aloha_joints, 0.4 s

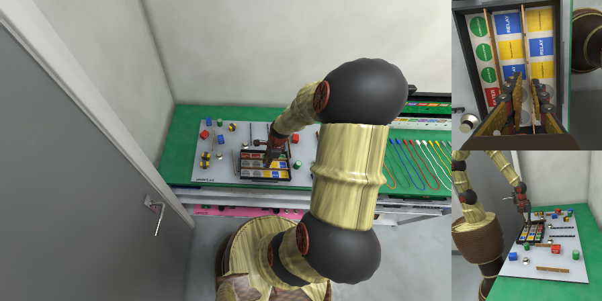R joints 14 4 36 112 -1 28 91, 445 -105 934, 0 -1 -100, -97 26 0, 14. Torso joints 258. Base. Camera 45 179 1736, 53 -9 -84, -16 -99 0
[0.246, 0.064, 0.632, 1.949, -0.011, 0.490, 1.596, 0.11, 0.258, 0.000, 0.000, 0.000]

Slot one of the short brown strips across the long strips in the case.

[0.360, 0.156, 0.572, 1.802, -0.011, 0.606, 2.084, 0.11, 0.258, 0.000, 0.000, 0.000]
